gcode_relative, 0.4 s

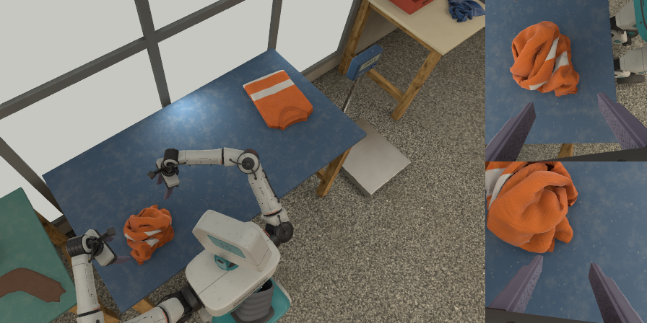R 524 24 159, 10 26 -96, 99 -15 7, 69. L 360 305 268, 8 -29 -95, -99 -9 -5, 93. Base. Camera -229 217 1684, 37 -32 -87, -62 -79 3

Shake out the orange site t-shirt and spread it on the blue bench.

T1 G91 G1 X9.4 Y16.9 Z-19.3 A3.6 B2.7 C-6.5 S62.9
T2 G91 G1 X1.9 Y5.8 Z-7.2 A-2.5 B2.4 C7.1 S88.4
